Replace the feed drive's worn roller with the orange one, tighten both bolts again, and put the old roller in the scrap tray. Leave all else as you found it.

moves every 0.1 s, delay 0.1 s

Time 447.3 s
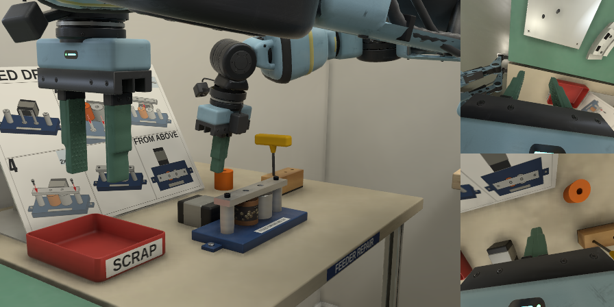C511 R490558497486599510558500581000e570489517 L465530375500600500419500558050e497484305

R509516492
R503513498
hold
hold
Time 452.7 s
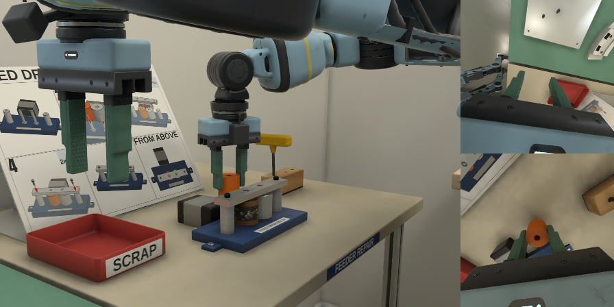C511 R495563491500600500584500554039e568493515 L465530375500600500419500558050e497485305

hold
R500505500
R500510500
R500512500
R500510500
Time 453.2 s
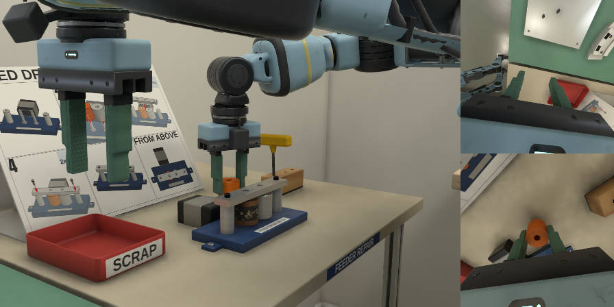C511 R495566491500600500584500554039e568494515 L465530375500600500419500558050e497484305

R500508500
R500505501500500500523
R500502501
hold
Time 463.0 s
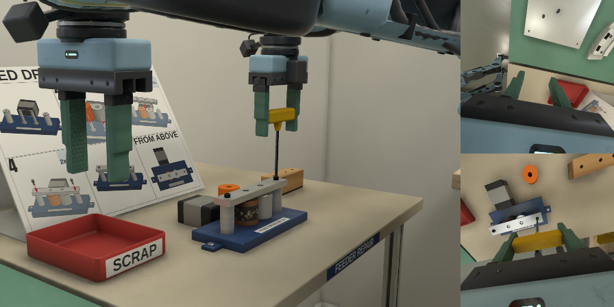C511 R516534473499600500554500584079e577477522 L465530375500600500419500558050e497484305

R501502500500446499500
R501502500500446499500e500504501
R501502500500446499500
R501502500500446499500
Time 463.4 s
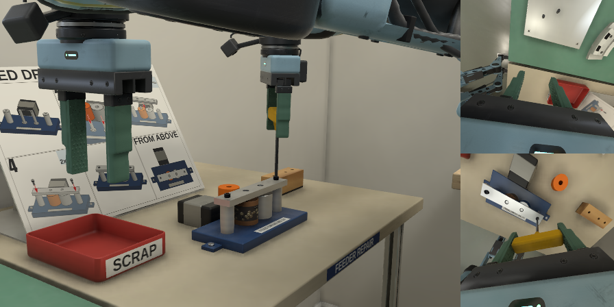C511 R516534472499600500478500597079e577479522 L465530375500600500419500558050e497484305

R501502500500446499500e500505501
R502502500501446499500
R502502500501446499500
R502502500500446499500
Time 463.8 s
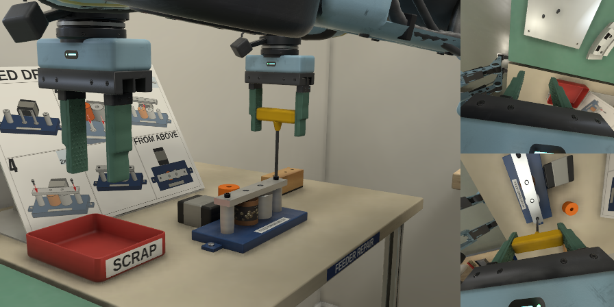C511 R516534472499600500415499553079e576481522 L465530375500600500419500558050e497484305

R502501501500446499500e500504501
R502501501500446499500
R502502501501446499500
R502502501501446499500e500502500
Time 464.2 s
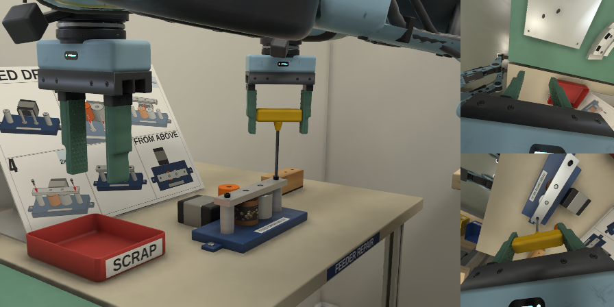C511 R516534472499600499403499476079e576483523 L465530375500600500419500558050e497485305

R501502501501446499500
R501502501501446499500
R501502501501447499500
R501502501501447499500e499503500
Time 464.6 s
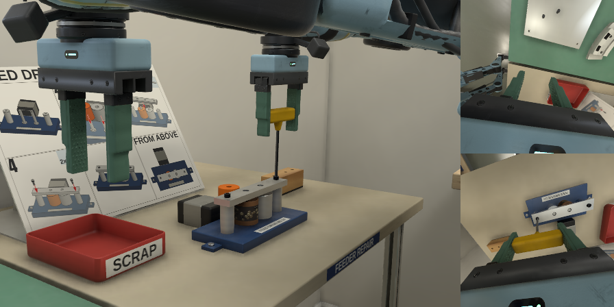C511 R516534472499600500449499414079e576485523 L465530375500600500419500558050e497484305

R501501502501446499500
R501501502501450499500
R501502501500468499500e500501500
hold
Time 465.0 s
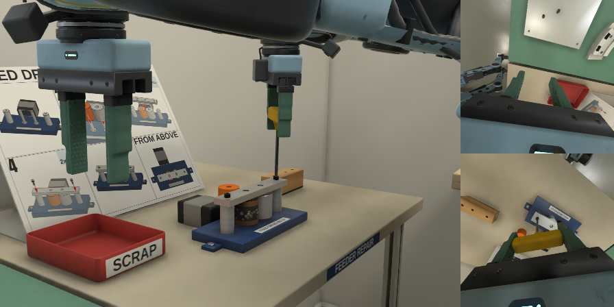C511 R516534473499600500523500403079e576487523 L465530375500600500419500558050e497485305

R501502501
R501502501501500499500
hold
hold
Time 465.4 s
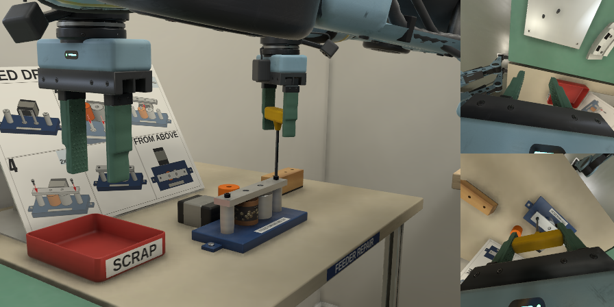C511 R516534473499600499533500406079e576486523 L465530375500600500419500558050e497484305

R501498501
R501494501500504499500
R501494501500523499500
R501497500501544499500
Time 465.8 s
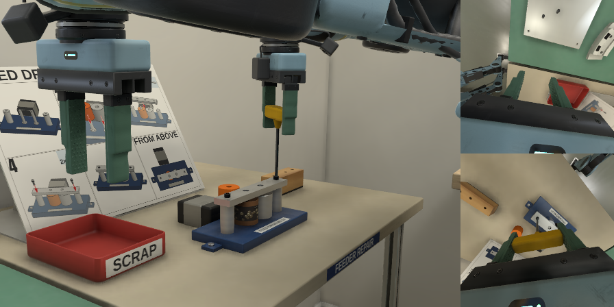C511 R517533473500600499528499404079e576486523 L465530375500600500419500558050e497484305

R501499499500554500500e500494499
R500499499500555501500
R500500500500555500500
R500501500500556500500e500495499
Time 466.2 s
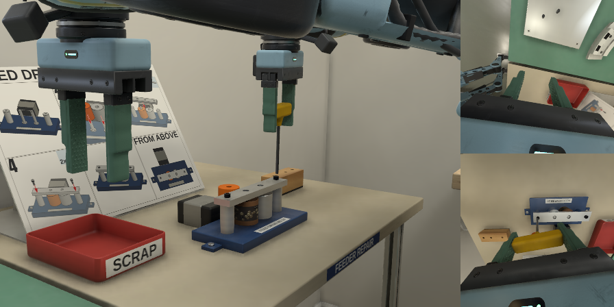C511 R517532473500600500452500412079e576483523 L465530375500600500419500558050e497484305

R500500499500556500500
R500499499500556500500
R499500499499555500500e501495500
R499500500500555500500
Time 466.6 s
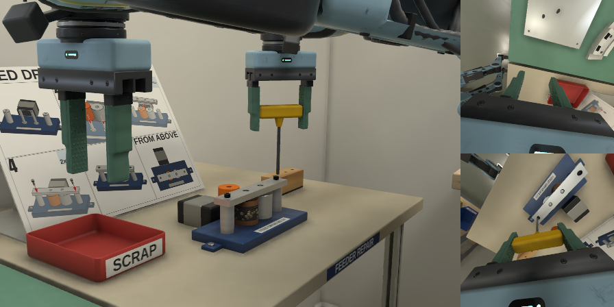C511 R517532472500600500403500476079e576482522 L465530375500600500419500558050e497484305

R500500500500556500500
R500500499500556500500e501496500
R499500500500556500500
R499500500500556500500e501493499
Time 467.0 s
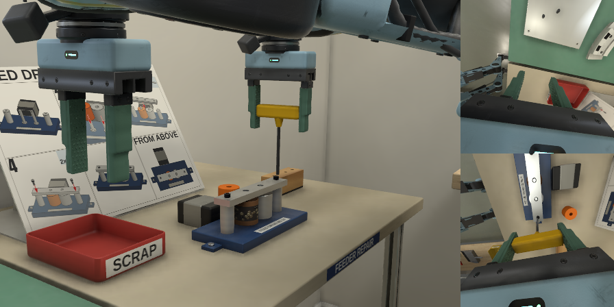C511 R517532472500600500416500555079e576480522 L465530375500600500419500558050e497484305

R499500500499556500500
R499499500499555501500
R500500501500555500500e502493500
R500500500500556500500
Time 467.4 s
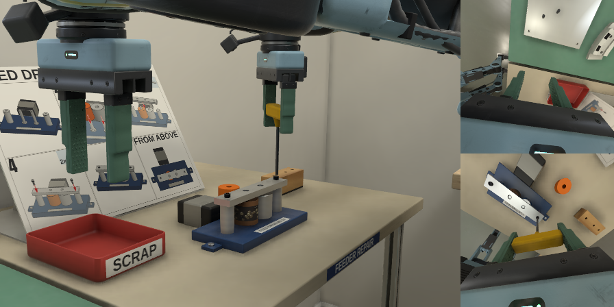C511 R516532472500600500483500599079e577478522 L465530375500600500419500558050e497484305

R500500500500556500500
R500499500500556500500e502492499
R500499501499556500500
R500500501499556500500
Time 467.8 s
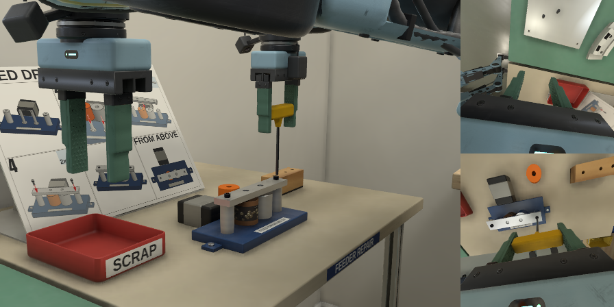C511 R516532473500600500562500579079e577475521 L465529375500600500419500558050e497484305

R500502501500556500500e500493498
R500499500500555500500
R501499500500555500500
R500499500500552500500e502491499
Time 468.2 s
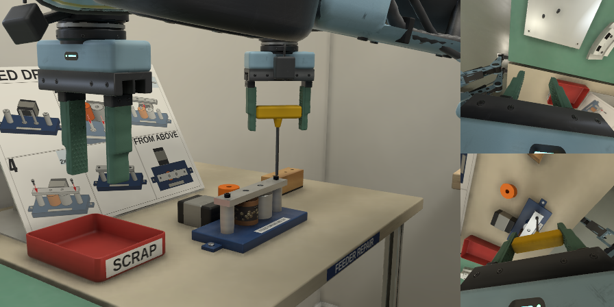C511 R516532473500600500600500508079e577472521 L465530375500600500419500558050e497485305

R500500500500533500500
R500500500500512500500
R500501500500502500500
R500500500
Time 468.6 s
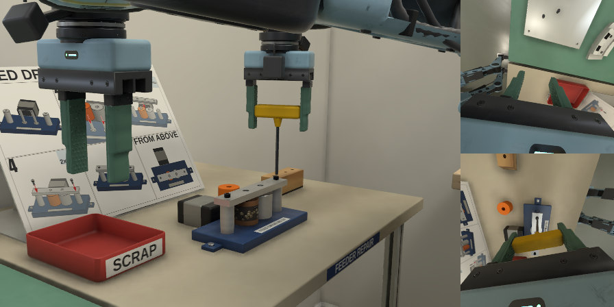C511 R516533473500600500595500469079e578469520 L465530375500600500419500558050e497484305

hold
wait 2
R500501501
R500502501
R500503500
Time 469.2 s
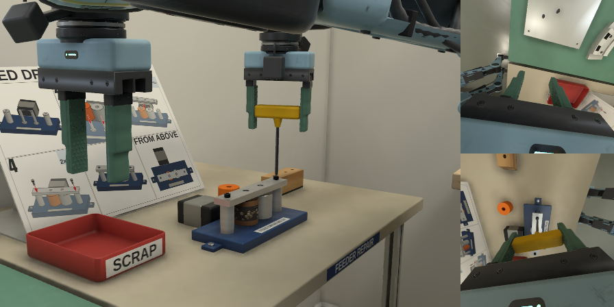C511 R516533473500600500595500469079e578469520 L465530375500600500419500558050e497484305

R500504500
R500505500
hold
hold
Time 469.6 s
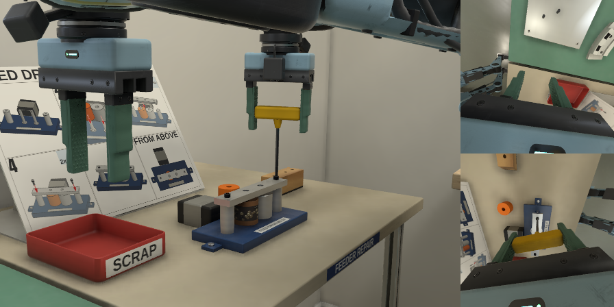C511 R516533473500600500595500469079e578470520 L465530375500600500419500558050e497484305

hold
hold
R500501500
hold
R500501500500497500500
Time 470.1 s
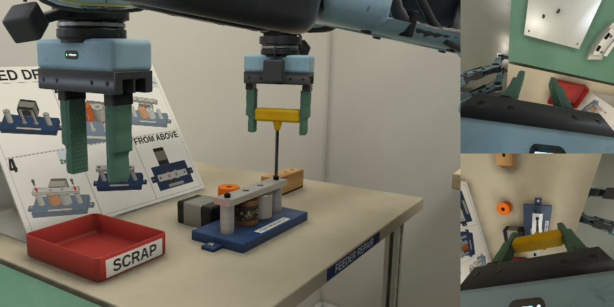C511 R516534473500600500595500469079e578470520 L465530375500600500419500558050e497484305

R500501500500477500500
R500501500500456500500e500505502
R499501500501446500500
R499501500501444500500
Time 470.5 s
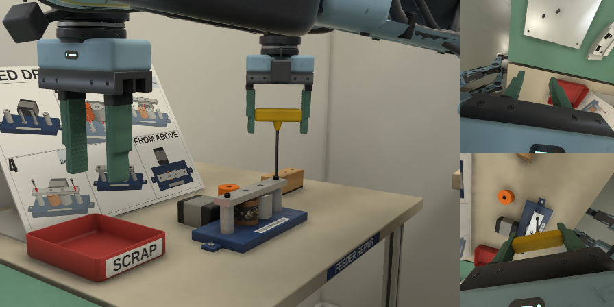C511 R516534473500600500599500511079e578472521 L465530375500600500419500558050e497484305

R500501500501444500500e498508501
R500501500500444500500
R500501500500444499500e499506501
R500501499500444499500
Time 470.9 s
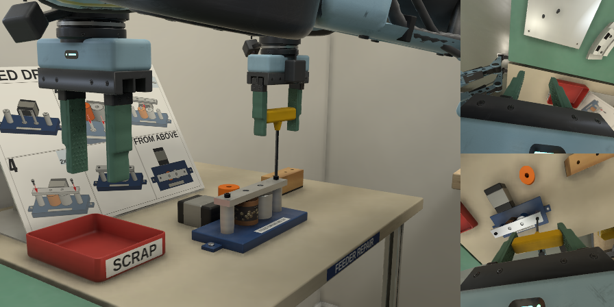C511 R516534473499600500560501580079e577475521 L465530375500600500419500558050e497484305

R500501499501444500500
R501501499501444500500e498506500
R501501500500444500500
R501501500500443499500e499504500
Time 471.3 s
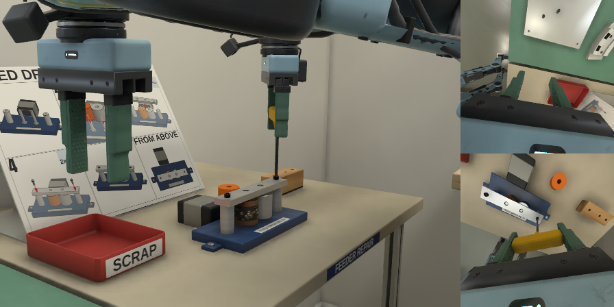C511 R516534472499600500482500598079e576478522 L465530375500600500419500558050e497484305

R501501500500444499500
R501501500501444499500
R501501500501444500500e499504500
R501501500500444500500
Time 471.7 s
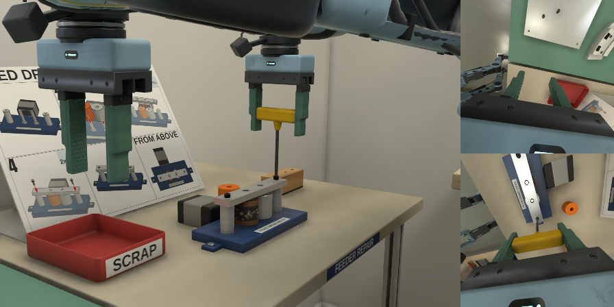C511 R516534472500600500415500552079e576480522 L465530375500600500419500558050e497484305

R501501500500444499500
R501501500501445499500e499504500
R501501500501445499500
R501501501500444499500
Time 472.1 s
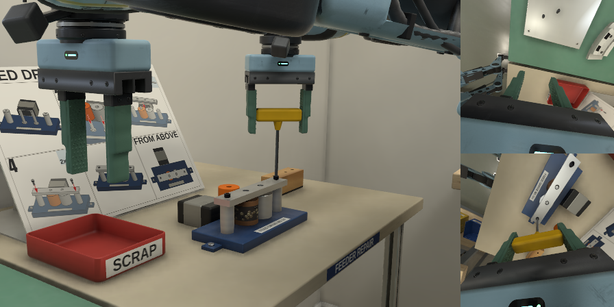C511 R516534472500600500404500474079e576482522 L465530375500600500419500558050e497484305

R501501501500444499500e500504501
R501501501500444500500
R501501501501444500500
R500501501501444499500e500502500
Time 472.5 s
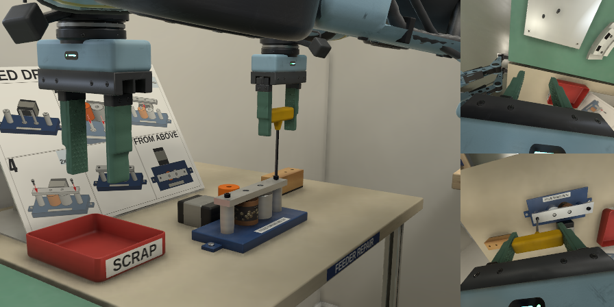C511 R516534472499600500455499411079e576484523 L465530375500600500419500558050e497485305

R500501501501444499500
R500501501500448500500
R500498501500468500500
R500494501500492500500
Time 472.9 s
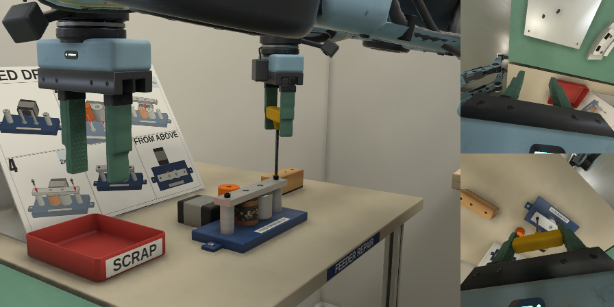C511 R516534473500600499529500404079e576485523 L465530375500600500419500558050e497484305

R500494500501521500500e500492499
R500496500501543500500e500492499
R500499499500553500500e500495499
R500500499499556500500
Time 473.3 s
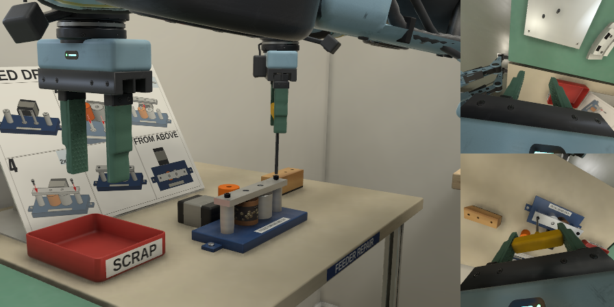C511 R516532473500600500491500400079e576484522 L465530375500600500419500558050e497485305

R500501499499556500500e501495500
R501501500500555500500
R500499500500555500500
R500499499500556500500e500495499
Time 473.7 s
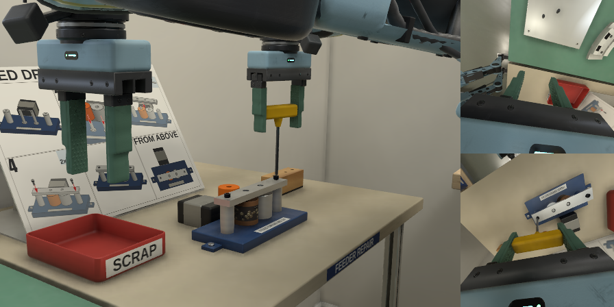C511 R517532472500600500421500439079e576482522 L465530375500600500419500558050e497484305

R500500499500556500500
R500500499500556500500e502493500
R499500500499556500500
R499500500499555500500
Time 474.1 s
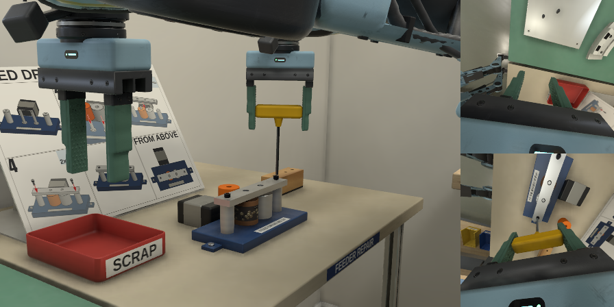C511 R516532472500600500401500517079e576480522 L465530375500600500419500558050e497484305

R499500500500555500500e501493499
R499500500500556500500
R500499500500556500500
R500500500499556500500e501493499
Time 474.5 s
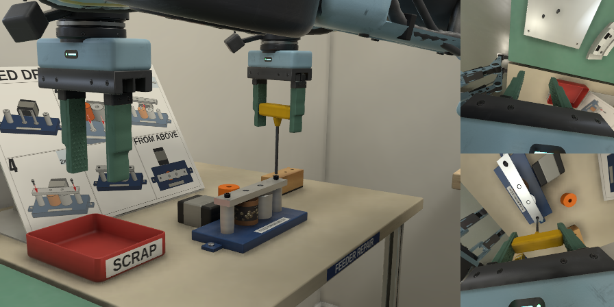C511 R516532472500600500446500584079e576477522 L465530375500600500419500558050e497484305

R500499500499556500500
R500500501500556500500
R500500501500555500500
R500500500500555500500e501491498
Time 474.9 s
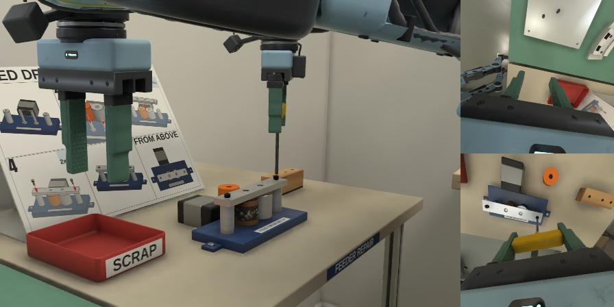C511 R516532473500600500525500597079e577475521 L465530375500600500419500558050e497484305

R500500500500556500500
R499500500500556500500
R500501501499556500500e501493499
R501500501499556501500
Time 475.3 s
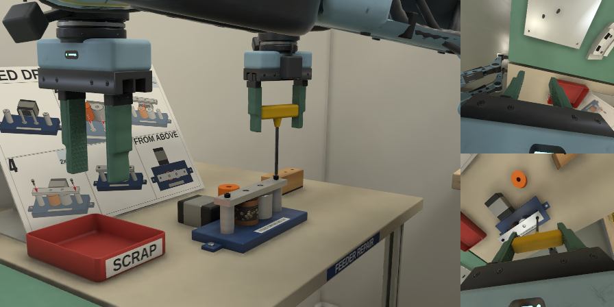C511 R516533473500600500588500548079e577472520 L465530375500600500419500558050e497484305

R501499501500556500500
R501500500500552500500e501491497
R500501500500533500500
R500502500
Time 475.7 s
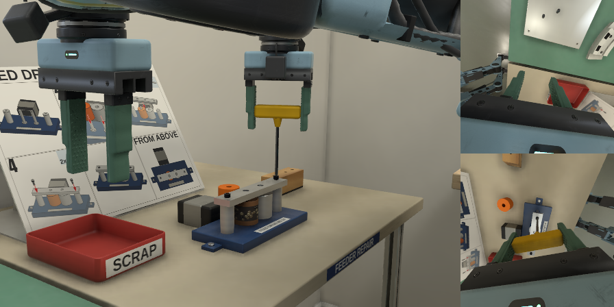C511 R516533473500600500596500473079e578468520 L465530375500600500419500558050e497484305

R500504500
R500505500500500500500
hold
hold
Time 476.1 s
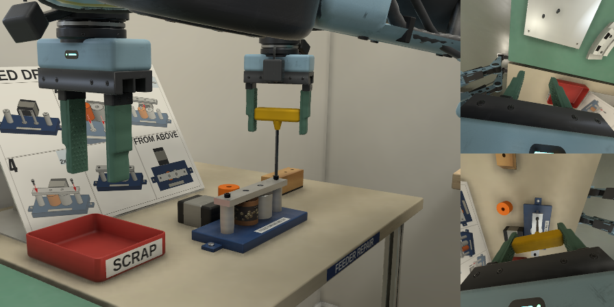C511 R516534473500600500595500469079e578468520 L465530375500600500419500558050e497484305

R500501500500477500500
R499501500500454500500e499507502
R499501500500445500500
R500501500500444500500
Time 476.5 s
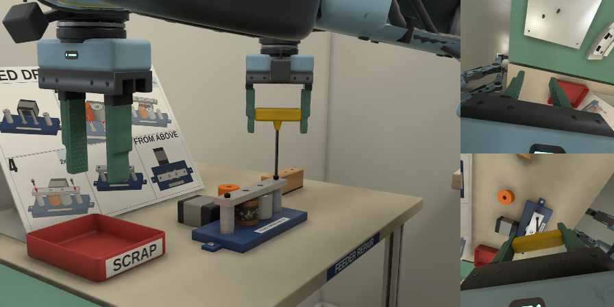C511 R516534473500600500599500511079e578470520 L465530375500600500419500558050e497484305

R500501500500444500500e499508502
R500501499500444500500
R500501499500444500500e498505500
R500501499500444500500
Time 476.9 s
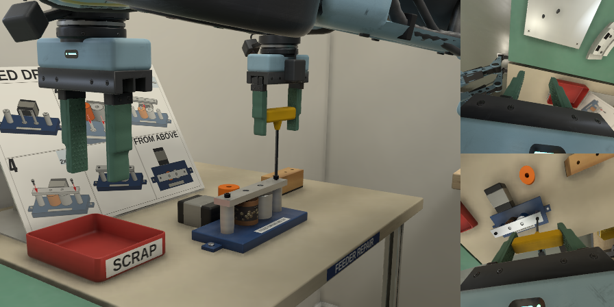C511 R516534473500600500559500580079e577473521 L465530375500600500419500558050e497484305

R500501499500444500500
R500501499500444500500
R500501499500444500500e498506500
R501501499500444500500
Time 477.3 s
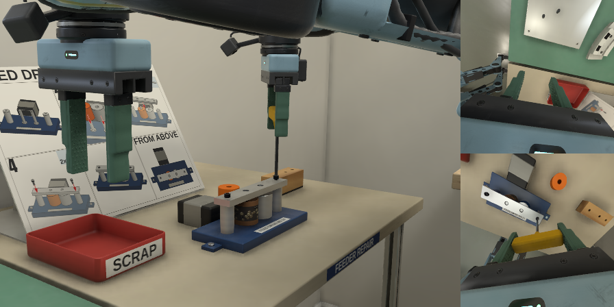C511 R516534472500600500481500598079e577477522 L465530375500600500419500558050e497484305

R501501499500444500500
R501501500500444499500e498506500
R501501500500444499500
R501501500501444500500e499504500
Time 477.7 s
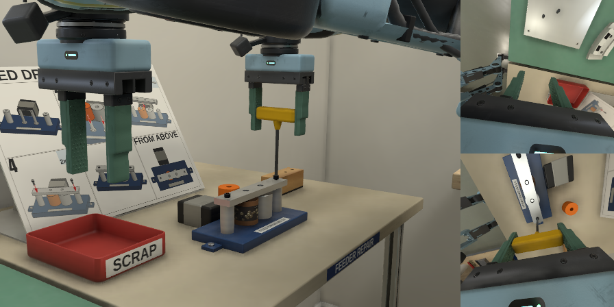C511 R516534472500600500415500552079e576479522 L465530375500600500419500558050e497484305

R501501500501444500500
R501501500500445499500e499504500
R501501501500445499500
R501501501500444500500
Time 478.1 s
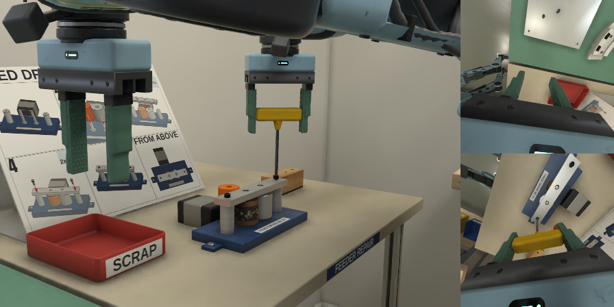C511 R516534472500600500404500473079e576481522 L465530375500600500419500558050e497484305

R501501501500444500500e499505500
R501501501501444500500
R500501501501444500500e500501500
R500501501501444499500
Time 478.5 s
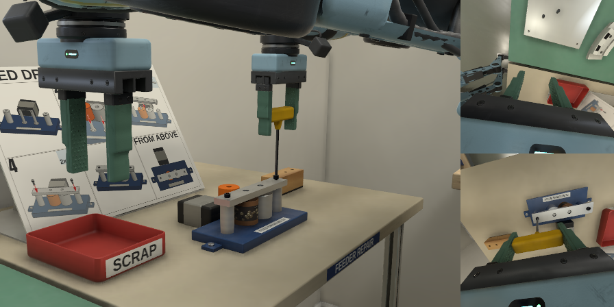C511 R516534472499600500455499411079e576483523 L465530375500600500419500558050e497484305

R500501501501445499500
R500501501500448500500
R500498501500467500500e500499500
R500494500500492500500
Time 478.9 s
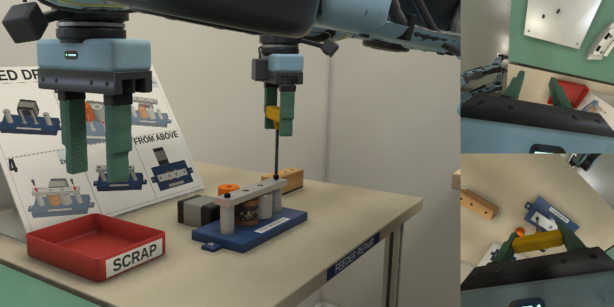C511 R516534473500600499529500404079e576485523 L465530375500600500419500558050e497484305

R500494500501521500500
R501496500501543500500
R501499500500554500500e501495500
R500500500499556500500
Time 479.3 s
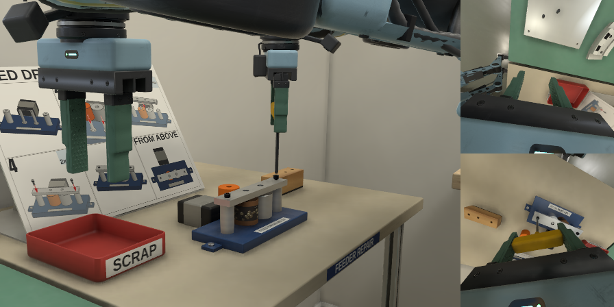C511 R517532473500600500491500400079e576483522 L465530375500600500419500558050e497484305

R500500499499555500500
R500500499500555500500e500494499
R500500499500556500500
R500500499500556500500
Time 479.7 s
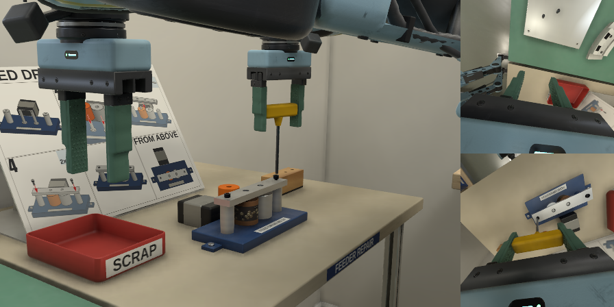C511 R516532472500600500421500439079e576482522 L465530375500600500419500558050e497484305

R500500500500556500500e501493499
R499499500500555500500
R499499500500555500500
R500501499499556500500e500495499
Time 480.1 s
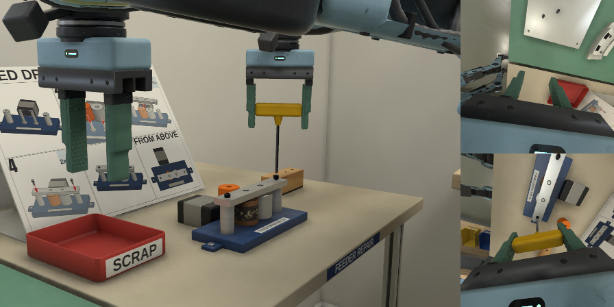C511 R516532472500600500401500516079e576479522 L465530375500600500419500558050e497484305

R499500500499556500500
R500500500500556500500
R499500500500556500500e500493498
R499500500500556500500
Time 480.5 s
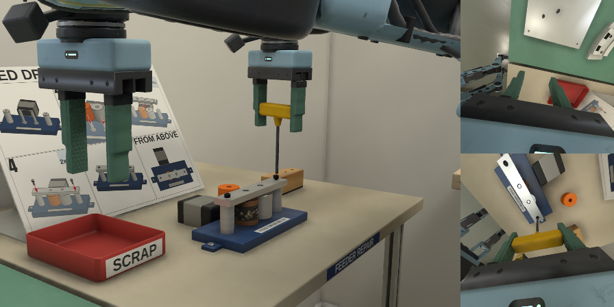C511 R516532472500600500446500584079e577477522 L465530375500600500419500558050e497484305

R500500501500556500500e502491499
R500500500499555500500
R500500500499555500500
R500499501500556500500e502492499
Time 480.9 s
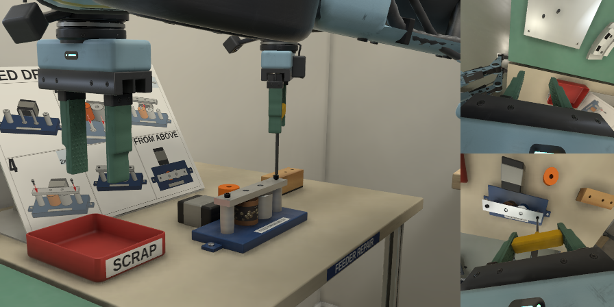C511 R516532472500600500524500597079e577474521 L465530375500600500419500558050e497485305

R500500501500556500500
R500500500500556500500e502491499
R500500501500556500500
R500499501500555500500e502489497
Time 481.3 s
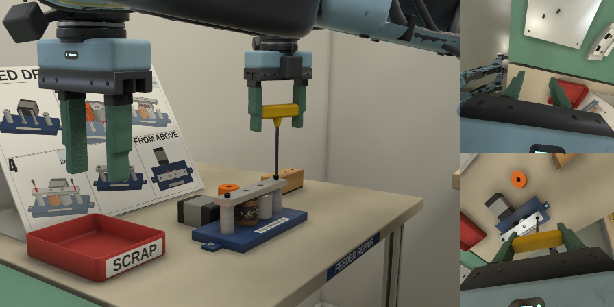C511 R516532473500600500588500547079e577471520 L465530375500600500419500558050e497484305

R501501500499555500500
R500500500500552501500
R501501501500533500500
R500502500500512500500
